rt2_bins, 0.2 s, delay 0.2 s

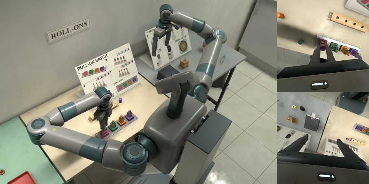R 454 -484 1117, 0 -1 -100, 0 100 -1, 128. L 424 62 887, 0 0 -100, 27 -96 0, 23. Base. Camera -239 694 2137, 40 -56 -72, -78 -63 6

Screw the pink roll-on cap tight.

0 128 128 128 128 128 128 0 128 127 128 128 128 40 255 128 128 128
